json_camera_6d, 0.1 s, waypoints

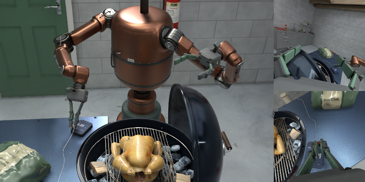R -330 170 1641, -14 99 -8, -98 -13 17, 9. L 221 -96 1419, -79 39 -48, -61 -48 62, 138. Camera 1126, 2 -83 -56
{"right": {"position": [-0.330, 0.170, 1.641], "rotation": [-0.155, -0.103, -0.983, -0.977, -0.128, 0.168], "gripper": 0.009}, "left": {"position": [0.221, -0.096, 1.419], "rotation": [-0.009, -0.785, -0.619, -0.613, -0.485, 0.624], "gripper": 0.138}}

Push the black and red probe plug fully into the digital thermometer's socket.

{"right": {"position": [-0.332, 0.178, 1.648], "rotation": [-0.144, -0.074, -0.987, -0.980, -0.130, 0.153], "gripper": 0.000}, "left": {"position": [0.219, -0.093, 1.417], "rotation": [-0.010, -0.784, -0.620, -0.613, -0.485, 0.623], "gripper": 0.138}}
